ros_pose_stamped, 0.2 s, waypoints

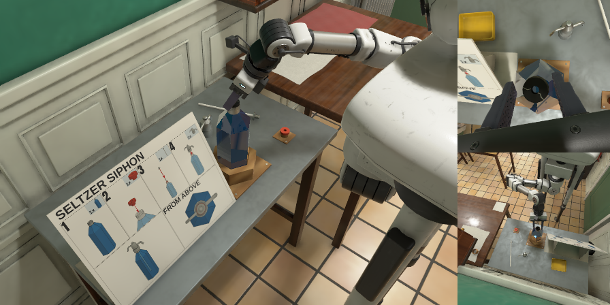R 642 8 1039, 43 18 -88, 40 -92 1, 48. Base. Camera 72 531 1632, 52 -46 -72, -67 -74 -1
pose: {position: {x: 0.6423, y: 0.0082, z: 1.0392}, orientation: {x: -0.950, y: -0.198, z: -0.238, w: 0.047}}
gripper: {position: 0.0482}
base: {forward: 0.0000, left: 0.0000, turn_left: 0.000}

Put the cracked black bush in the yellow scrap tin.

pose: {position: {x: 0.6423, y: 0.0082, z: 1.0392}, orientation: {x: -0.950, y: -0.198, z: -0.238, w: 0.046}}
gripper: {position: 0.0082}
base: {forward: 0.0000, left: -0.0002, turn_left: 0.000}
